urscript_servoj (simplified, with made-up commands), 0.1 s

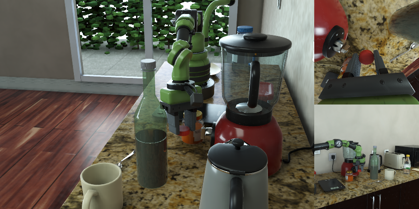R joints 68 75 38 -16 70 -58, 189 -436 923, 9 -11 -99, -51 -86 5, 36. Camera 553 -1129 1316, -49 78 -39, 85 52 -3
servoj([1.1790, 1.3070, 0.6586, -0.2874, 1.2239, -1.0049])
rq_move(157)

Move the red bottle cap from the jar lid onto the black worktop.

servoj([1.1789, 1.3253, 0.6522, -0.2825, 1.2100, -1.0001])
rq_move(167)
